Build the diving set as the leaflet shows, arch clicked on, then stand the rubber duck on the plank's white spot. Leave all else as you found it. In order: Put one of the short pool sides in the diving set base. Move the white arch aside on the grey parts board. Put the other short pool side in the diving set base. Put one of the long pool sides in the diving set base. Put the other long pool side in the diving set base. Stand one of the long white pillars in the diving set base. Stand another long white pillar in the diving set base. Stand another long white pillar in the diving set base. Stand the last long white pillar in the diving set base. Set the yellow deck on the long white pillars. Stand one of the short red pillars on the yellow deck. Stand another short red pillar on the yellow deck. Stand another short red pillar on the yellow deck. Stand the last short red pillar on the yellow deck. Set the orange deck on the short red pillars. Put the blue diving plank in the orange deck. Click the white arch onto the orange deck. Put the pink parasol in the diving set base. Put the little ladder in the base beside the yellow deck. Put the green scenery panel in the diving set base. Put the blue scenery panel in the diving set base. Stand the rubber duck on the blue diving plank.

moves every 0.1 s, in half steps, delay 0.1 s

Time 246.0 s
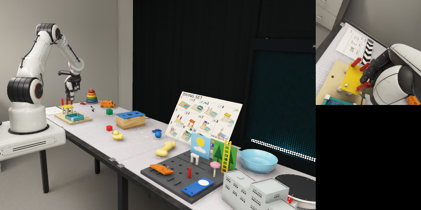C515 R344616703505600499446503584003t521552676i534579678m509575678r486559585l469557577e357502587

R499502497
R500502496
R499504497
R499506497
hold
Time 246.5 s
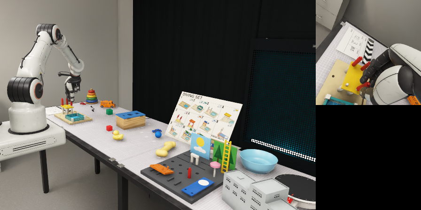C515 R343617703505600499446503584003t521552676i534579678m509575678r486559585l469557577e357503588

hold
hold
R501504498
R501508498t501503499i499498499l501500501
R499506497t500501500i500499500m500500499l500500501
R499500497t500499500i500501500m500501500l500500499
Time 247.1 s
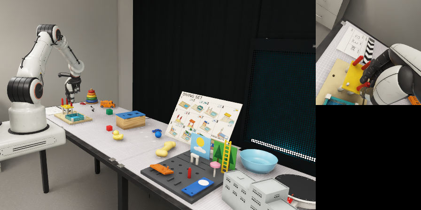C515 R343619703505600499446503584003t521552676i534579678m509575678r486559585l469557577e357504588

Rt500498500i500501500m500502500l500500499
Rt500498500i500502500m500502501
Rt500497500i500502500m500503500
Rt500495500i500506500m500508500r500500501l500500501
Rt500492500i500509500m500514500r500500503l501498503
